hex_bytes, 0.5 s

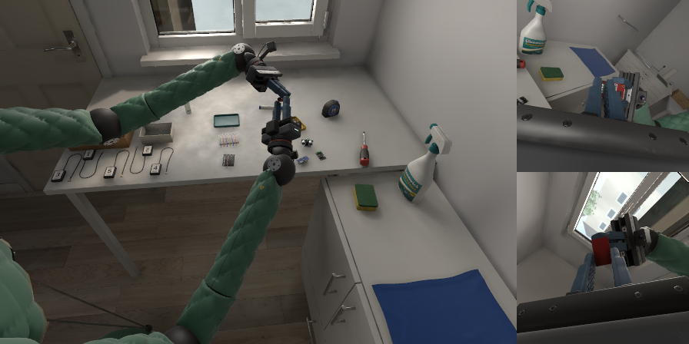R 72 474 708, 6 -39 92, -69 65 32, 24. L 82 467 746, 64 18 -75, -66 -37 -65, 6. Camera 746, 0 74 68, 100 -1 0

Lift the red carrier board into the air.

8017FF7FF800800800FFC8127F47BC800800800CF0
